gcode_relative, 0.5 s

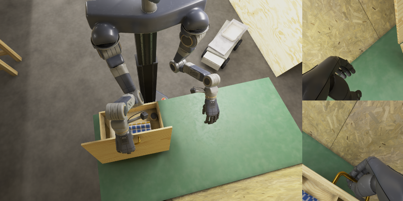R 530 -189 1263, -7 0 -100, 100 1 -7, 0, tips 15 43 123, 23 49 124, 4 47 122, -12 47 122, -28 55 110. L 434 260 1112, 18 -2 -98, -98 8 -18, 45, tips 14 -17 125, 21 -77 126, 4 -78 125, -13 -78 122, -28 -80 109. Base. Camera 653 -114 2060, -38 7 -92, 20 98 0

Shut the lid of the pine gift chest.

T1 G91 G1 X27.2 Y2.7 Z-0.2
T2 G91 G1 X0.0 Y0.0 Z0.0 A0.0 B0.0 C0.0 S45.6
M100 (base) -26.0 -2.3 0.0
